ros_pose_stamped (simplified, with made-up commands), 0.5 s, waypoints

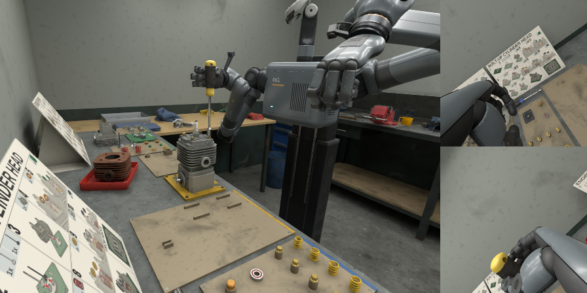R 514 -23 373, 48 88 -1, 88 -48 1, 25, tips 17 25 123, 25 66 125, 6 67 124, -14 65 121. L 539 374 318, 0 0 -100, -100 0 0, 6, tips 17 -30 108, 25 -62 109, 6 -44 75, -13 -40 66. Base. Camera 977 583 379, -62 -73 -29, -77 64 4
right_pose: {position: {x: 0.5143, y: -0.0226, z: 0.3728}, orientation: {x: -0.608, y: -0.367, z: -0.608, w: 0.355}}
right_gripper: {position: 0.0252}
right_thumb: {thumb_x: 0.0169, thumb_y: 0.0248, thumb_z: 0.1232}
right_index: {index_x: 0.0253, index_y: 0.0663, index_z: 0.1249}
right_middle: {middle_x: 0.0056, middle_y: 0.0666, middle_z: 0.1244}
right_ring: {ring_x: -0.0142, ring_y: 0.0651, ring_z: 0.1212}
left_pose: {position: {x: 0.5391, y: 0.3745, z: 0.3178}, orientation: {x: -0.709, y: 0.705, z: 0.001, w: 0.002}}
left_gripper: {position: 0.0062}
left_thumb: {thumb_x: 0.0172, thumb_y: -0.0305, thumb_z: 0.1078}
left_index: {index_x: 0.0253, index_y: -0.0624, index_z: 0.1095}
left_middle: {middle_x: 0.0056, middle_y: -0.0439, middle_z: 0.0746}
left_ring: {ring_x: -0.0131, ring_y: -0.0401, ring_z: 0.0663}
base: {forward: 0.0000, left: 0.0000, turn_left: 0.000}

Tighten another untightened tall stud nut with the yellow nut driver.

right_pose: {position: {x: 0.5144, y: -0.0229, z: 0.3723}, orientation: {x: -0.620, y: -0.344, z: -0.622, w: 0.331}}
right_gripper: {position: 0.0104}
right_thumb: {thumb_x: 0.0234, thumb_y: 0.0688, thumb_z: 0.1021}
right_index: {index_x: 0.0232, index_y: 0.0390, index_z: 0.1135}
right_middle: {middle_x: 0.0056, middle_y: 0.0520, middle_z: 0.1181}
right_ring: {ring_x: -0.0152, ring_y: 0.0597, ring_z: 0.1191}
left_pose: {position: {x: 0.5392, y: 0.3746, z: 0.3177}, orientation: {x: -0.709, y: 0.705, z: 0.001, w: 0.002}}
left_gripper: {position: 0.0059}
left_thumb: {thumb_x: 0.0173, thumb_y: -0.0305, thumb_z: 0.1078}
left_index: {index_x: 0.0249, index_y: -0.0616, index_z: 0.1094}
left_middle: {middle_x: 0.0056, middle_y: -0.0433, middle_z: 0.0745}
left_ring: {ring_x: -0.0133, ring_y: -0.0401, ring_z: 0.0657}
base: {forward: 0.0001, left: 0.0001, turn_left: 0.000}
